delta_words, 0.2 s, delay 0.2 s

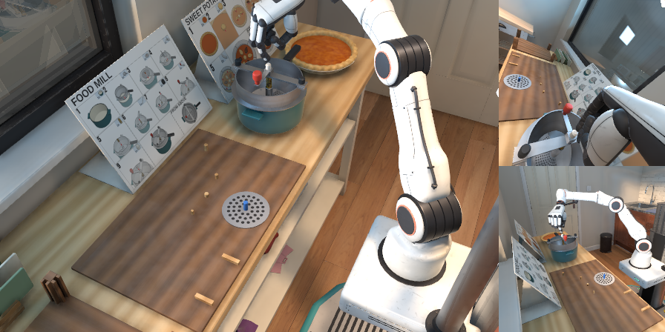R 48 778 1238, -13 99 -11, -91 -16 -37, 0, tips 30 63 114, 24 72 173, 9 62 106, -14 57 94, -31 55 85. Camera 999, -1 70 71, 100 1 0

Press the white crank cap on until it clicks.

R right 3 down 8 tipaway 0t500500500i496500499m500500500r500500500l500500501
